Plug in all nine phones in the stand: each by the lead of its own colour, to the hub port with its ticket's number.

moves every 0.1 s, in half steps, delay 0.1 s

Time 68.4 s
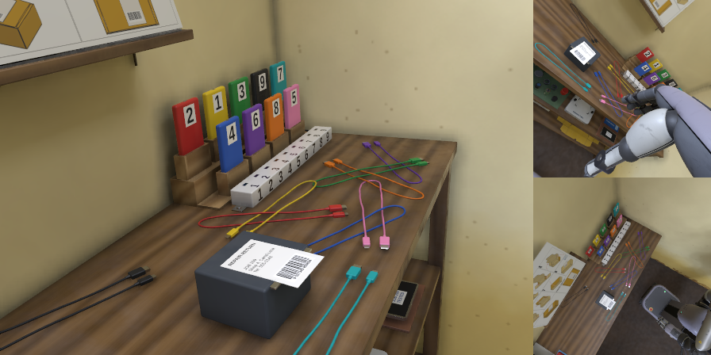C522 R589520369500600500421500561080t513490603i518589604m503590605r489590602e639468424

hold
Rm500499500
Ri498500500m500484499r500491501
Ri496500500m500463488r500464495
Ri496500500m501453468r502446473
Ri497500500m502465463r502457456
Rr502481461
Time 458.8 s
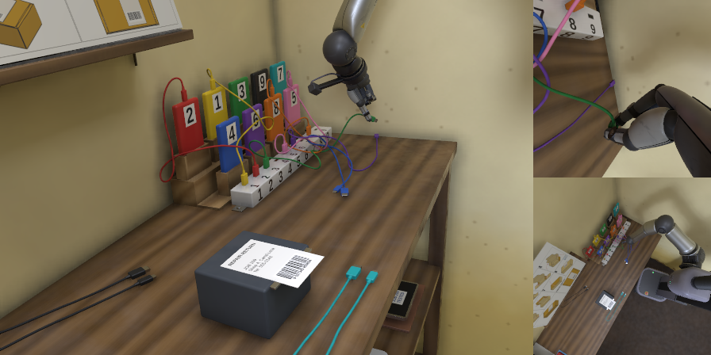C522 R552578527537593493514502599000t513530605i514544606m505537556r492535550e572474504

R483474521500464532500
R481472515498464534500
R481472511498464534500
R482470507496466534500
R482470505494466530500e532464496
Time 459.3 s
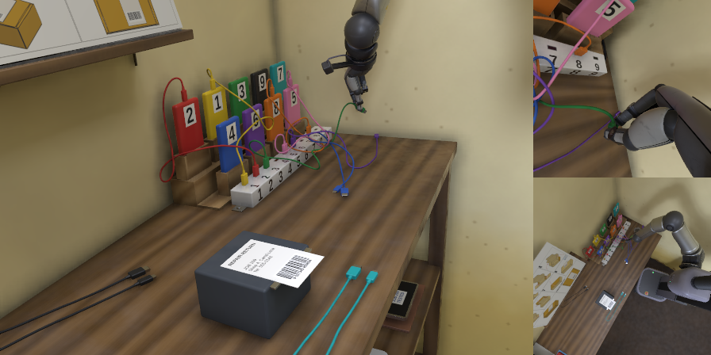C522 R547574531515599500488502599000t513530605i514544606m505537556r492535550e579464503

R488476501495476522500e526474499
hold
hold
hold
hold
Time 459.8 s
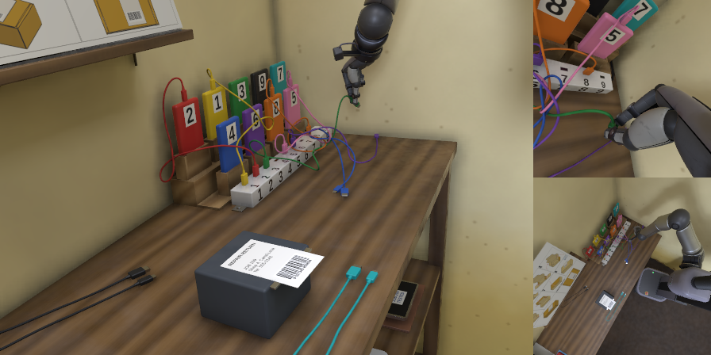C522 R545570532503600498474503597000t513530605i514544606m505537556r492535550e583459503

R474484499498490508500
R448468499495482516500
R426456500491472524500
R420452502489468525500
R422452502487466527500
R424454502487466527500
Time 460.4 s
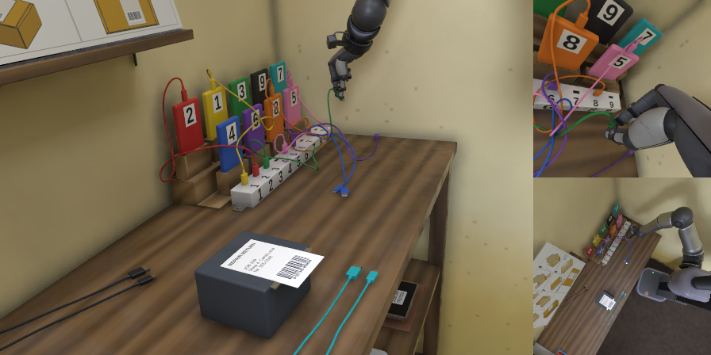C522 R535565532494600494462503593000t513530605i514545606m505537556r492535550e587457505

R428458502485466527500t502512496i501494498m500500499
R430458502483466527500t502511497
R430458502481466525500
R430458502479466525500
R428460502479466523500
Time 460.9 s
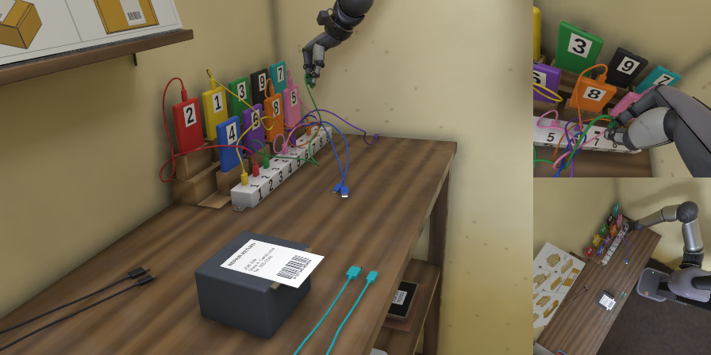C522 R519556532479595479440504580000t513530605i514544606m505537556r492535550e592459512

R428460504477466523500
R424460506477466521500
R420460506475466521500t502512496
R412460505475466519500
R403462507475466517500
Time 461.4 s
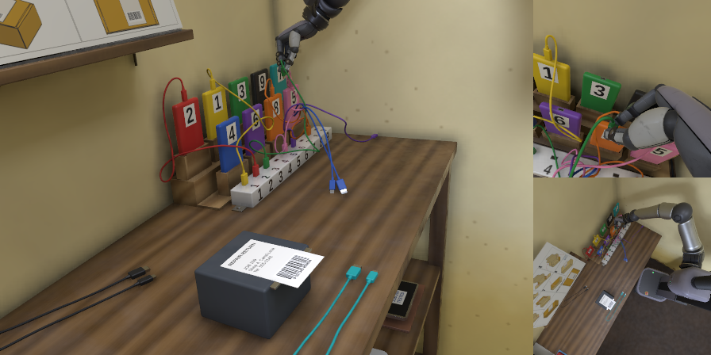C522 R503548533473586458422506563000t513530605i514544606m505537555r492535550e587463513

R401472509481474511500t502513496r500500499
R401486509488484507500t502515495i501493497m500501499r500501499
R415504509t502516495i501491497m500501498r500501498
R433514508t503516494i501490496
R460514506t503517494i502489496
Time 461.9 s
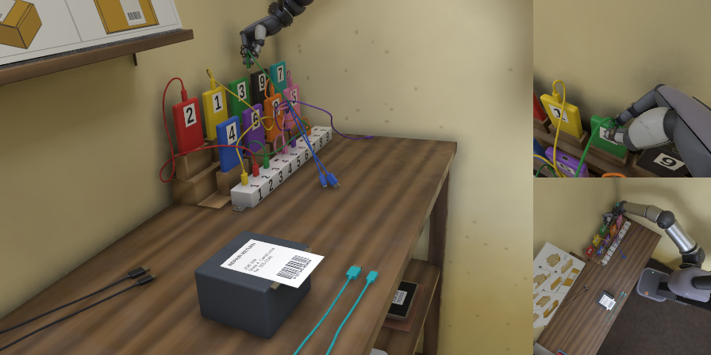C522 R484544534475578443412507548000t512530605i514544606m505538555r492536549e574480512

Rt503515495i501490497m500500499r500500499
Rt503511497i501494498
Rt502510497m500500501
Rr500500501
Rt502511496
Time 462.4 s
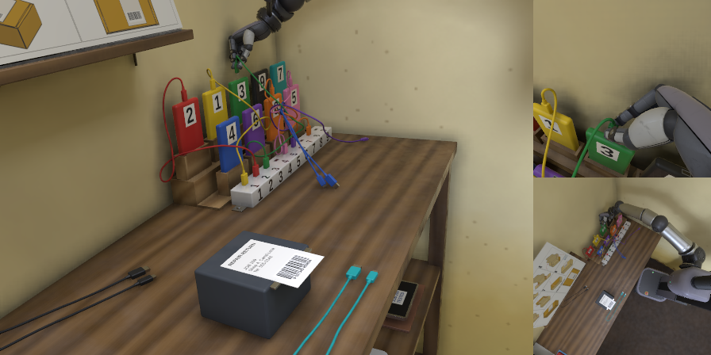C522 R479546535474578443412506548000t513530605i514544606m505538553r492536547e570488512

Rm500499501r500499502
hold
hold
hold
hold
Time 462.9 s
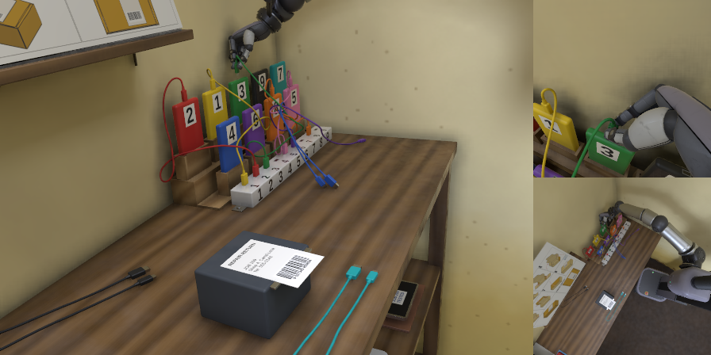C522 R479546535474578443412506548000t513530605i514544606m505537555r492535549e570488512

hold
hold
hold
hold
hold
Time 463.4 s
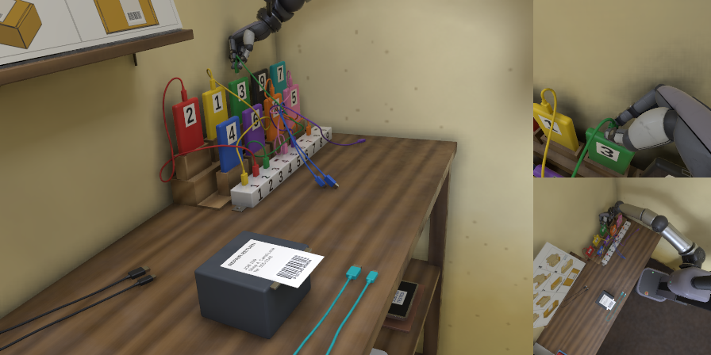C522 R479546535474578443412506548000t513530605i514544606m505537555r492535549e570488512

hold
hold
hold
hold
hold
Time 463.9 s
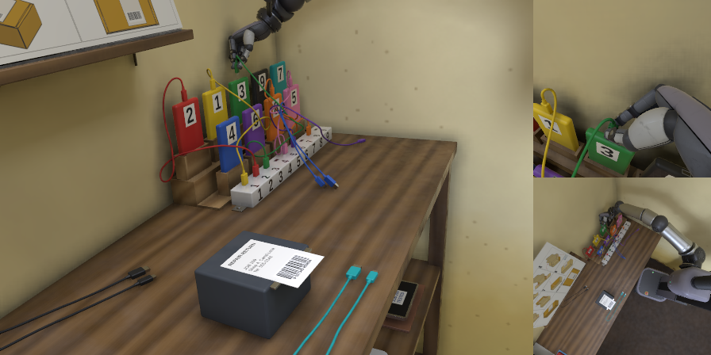C522 R479546535474578443412506548000t513530605i514544606m505537555r492535549e570488512

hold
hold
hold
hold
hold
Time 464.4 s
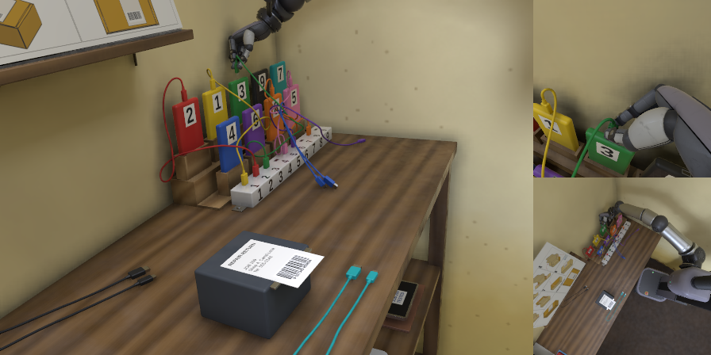C522 R479546535474578443412506548000t513530605i514544606m505537555r492535549e570488512

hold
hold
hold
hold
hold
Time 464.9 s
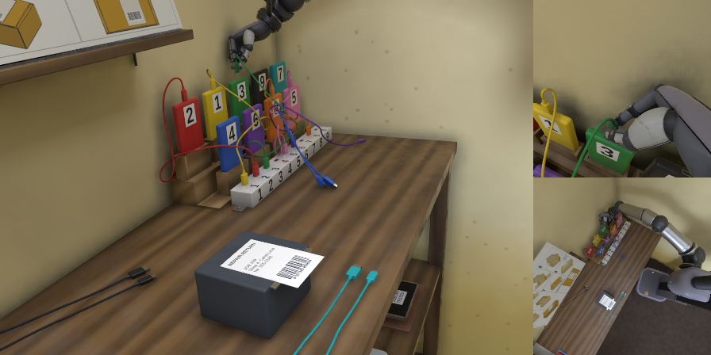C522 R479546535474578443412506548000t513530605i514544606m505537555r492535549e570488512

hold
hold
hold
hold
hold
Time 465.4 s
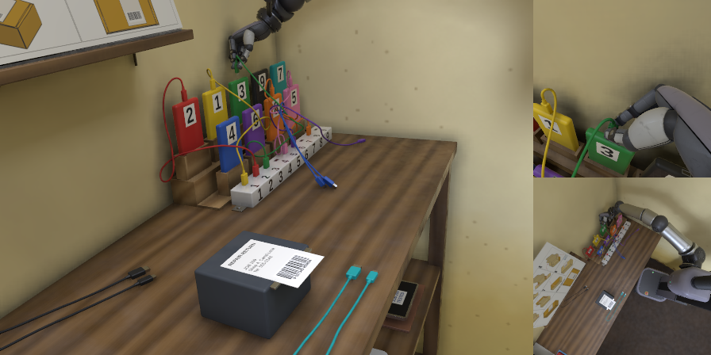C522 R479546535474578443412506548000t513530605i514544606m505537555r492535549e570488512

R502500496500506504500
R504502494502510508500
R504504494502510508500
R504504494502506506500
R502504496
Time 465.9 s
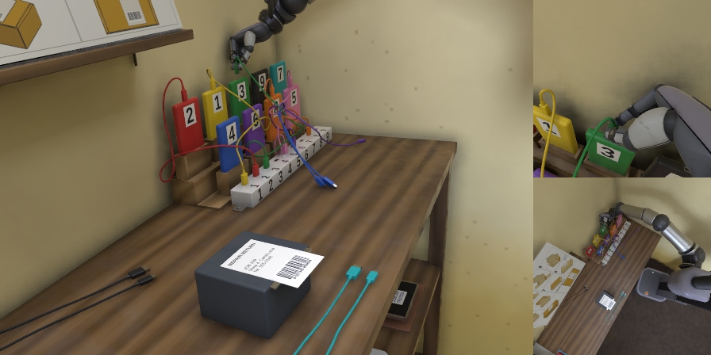C522 R479546535470577444414503551000t513530605i514544606m505537555r492535549e572485512

R500504496
hold
R502502498
R502502498
hold
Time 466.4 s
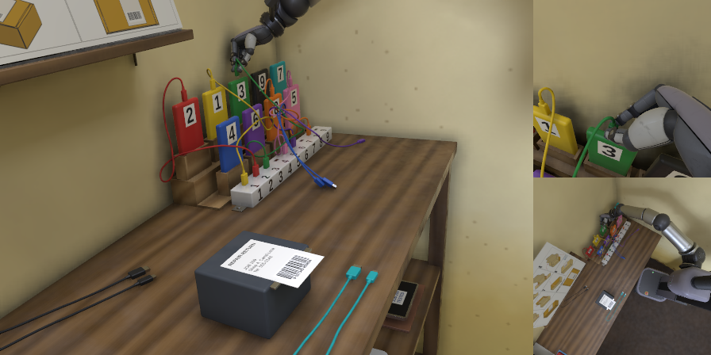C522 R479548535468577445415502552000t513530605i514544606m505537555r492535549e572485513

hold
hold
hold
hold
hold
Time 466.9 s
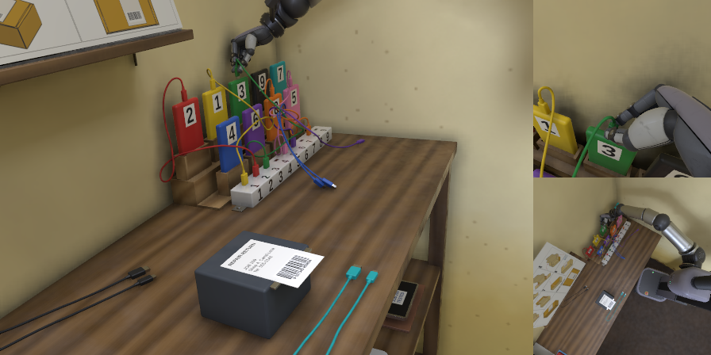C522 R479548535468577445415502552000t513530605i514544606m505537555r492535549e572486513

hold
hold
hold
hold
hold
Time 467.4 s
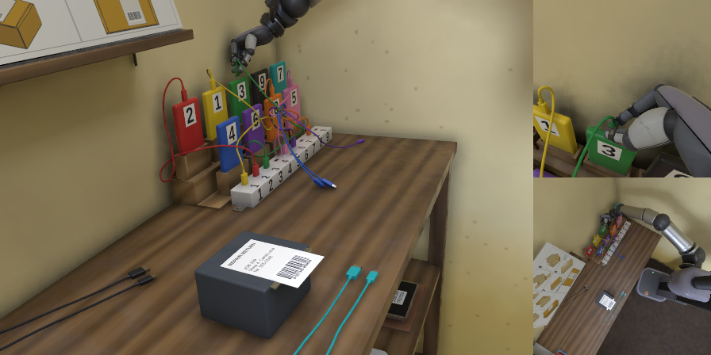C522 R479548535468577445415502552000t513530605i514544606m505537555r492535549e572486513

hold
R502500496t502516495i501491497
R502502496502500502500t502518494i502489496m500501499r500501499
R502504496502502504500t502519493i502487495
R502506496504500506500t503521492i503484494m500501498r500501498
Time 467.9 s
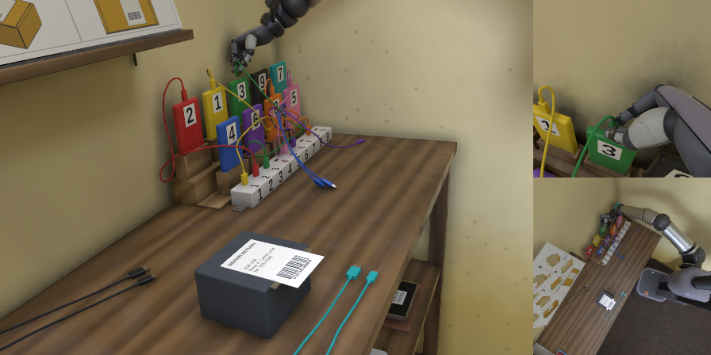C522 R479548535468577445415502552000t513531605i514545606m505537555r492535549e572485513

R502508496504500506500t503524490i503482492
R502510496t503526488i504479490
R502510498t504528486i505476488
Rt504528485i505472485
R500508498500500500500t503527486
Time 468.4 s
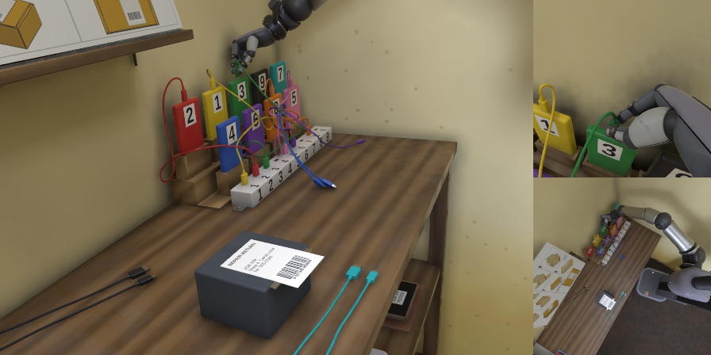C522 R479549534465577446415498553000t514533604i514546606m505538553r492536547e573485514

Ri506471485
Rt502526487
hold
hold
hold
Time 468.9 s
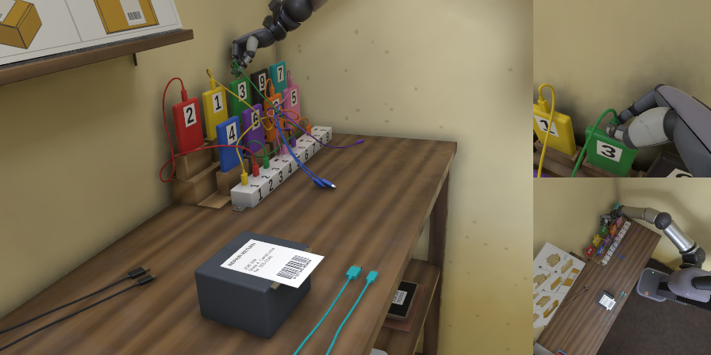C522 R479549535465577446415497553000t515534604i513547606m505538553r492536547e573485515

hold
hold
hold
hold
hold
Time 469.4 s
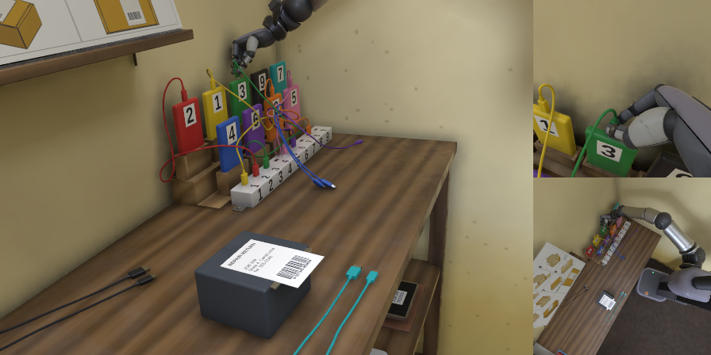C522 R479549535465577446415497553000t515534604i513547606m505538553r492536547e574485515

hold
R502510496504498504500e504502504
R504512496505498510500e511504517
R506514494507496514500t500526487e519506525
R506516496507496516500e520512531
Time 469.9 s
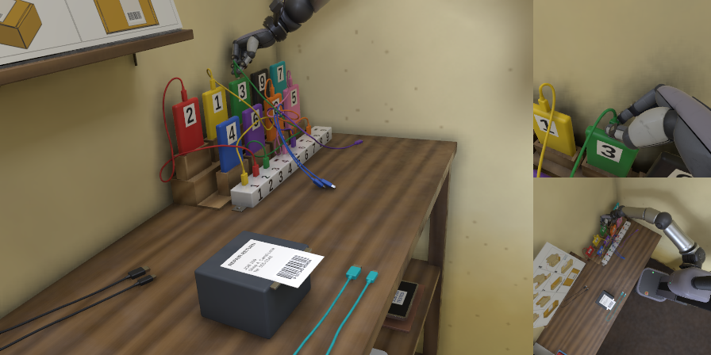C522 R479549534463576447415495552000t515534604i513547606m505538553r492536547e574485515

R504518494505496516500e524516533
R504518496503498514500
R504516498503500510500
R502516498
R498510498502500494500
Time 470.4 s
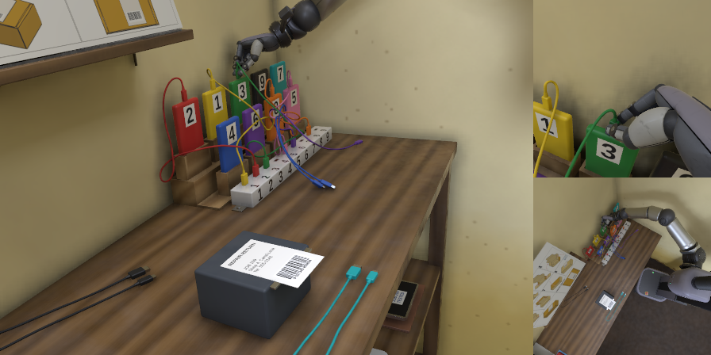C522 R480550534455573449415483550000t514534604i513547606m505538553r492536547e579487521

R496510496499500482500
R494508498499500480500
Ri506470484
R498510498500500498500
R502512496500500506500
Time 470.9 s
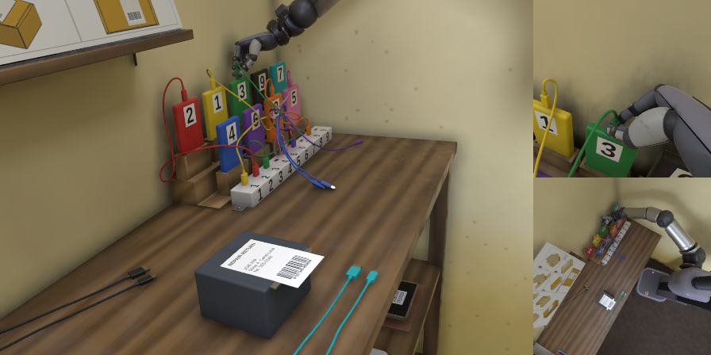C522 R479550534460576449414489550000t514534604i513547606m505538553r492536547e576485518

hold
R502510496502500504500
hold
hold
hold
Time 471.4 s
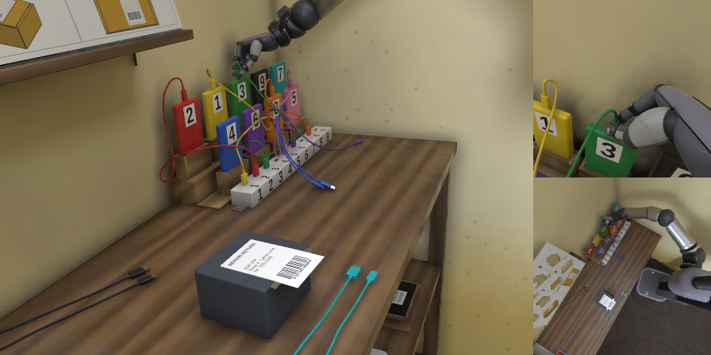C522 R480550534457575449415486550000t514534604i514547606m505538553r492536547e578486520

hold
hold
hold
hold
R500504498t500518492i504478490
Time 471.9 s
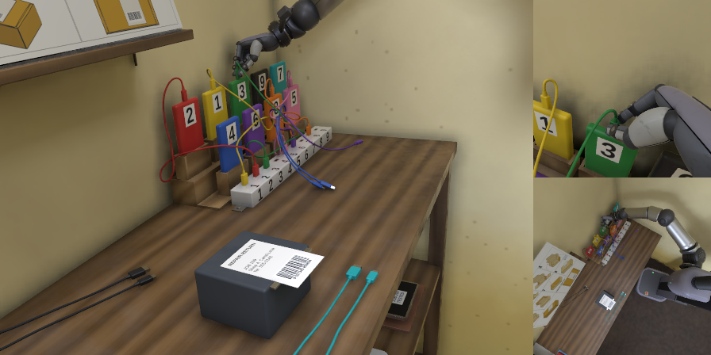C522 R480550534457575450415485550000t514534604i514547606m505538553r492536547e578486520

R500498498t500506498i501493498
Rt500499500i500501500
R500496500t500498500i500502500
R504490504t500497500i500503500
R507480512t500496500i500504500
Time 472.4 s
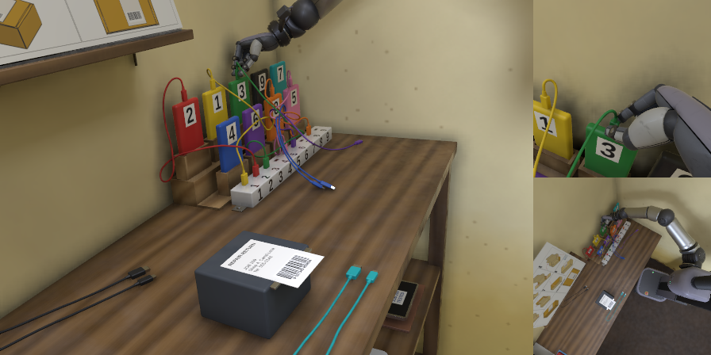C522 R480550534458575450415486550000t514532604i513549607m505538553r492536547e578485520

R513464521t499491500i499507499m500501503r500499504
R521452527t499493500i499505499m500499506
R535452516t499497500i499503499m500498507r500499504
R550460501i500500499m500499504r500499504
R567470484506504494500i500499500m500500502r500499504
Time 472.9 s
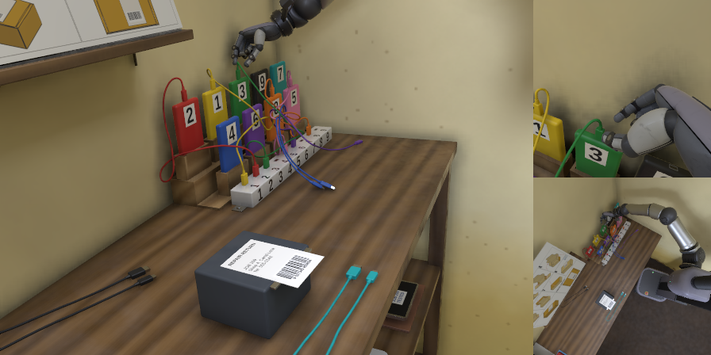C522 R482544539458575450415486550009t513524604i513555606m505537558r492535551e580481520

R577480476513506487500m500500502
R580492474521510479500r500500502
R575502478525510475500
R569510484527514473500m500500501
R565514485528514471500
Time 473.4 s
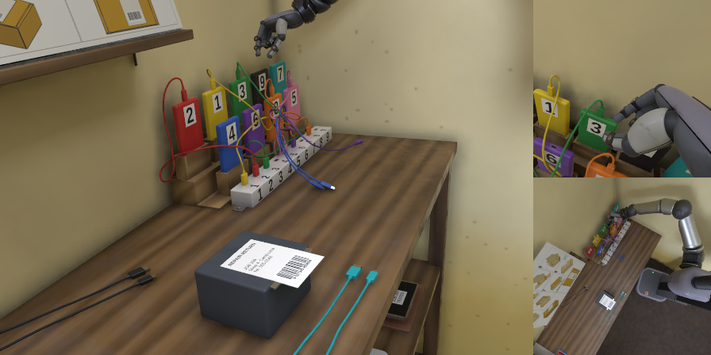C522 R497541536462583459416489553008t513525604i513554606m506537561r492534555e592468521

R565518487526514469500
R567520490526514469500
R569522490526516469500
R571522490526518469500
R575524490526518469500
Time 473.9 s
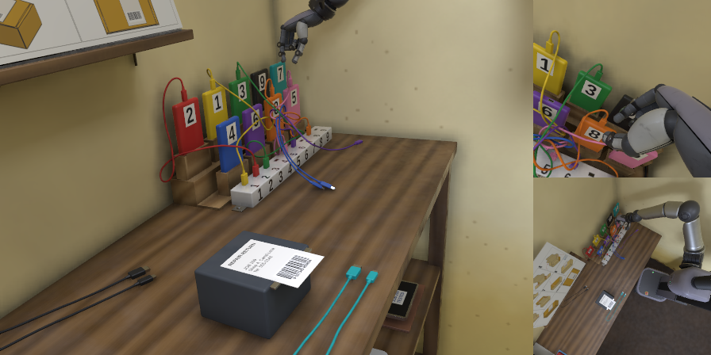C522 R511545534477595478420495560008t513525604i513554606m506537562r492534555e593457511

R579524490526518469500
R583526488524516471500
R581524488521514475500e491482443
R559518491513510483500e498490466
Re497496480
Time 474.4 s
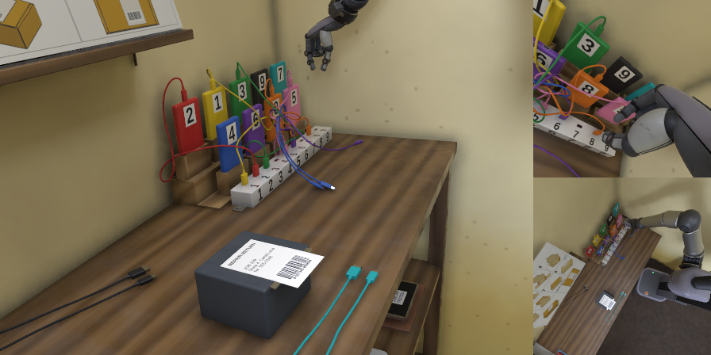C522 R527550533496600497427499569008t513525604i513554606m506537562r492534555e590450496

hold
hold
hold
R500498496
Rt500499500i500502500
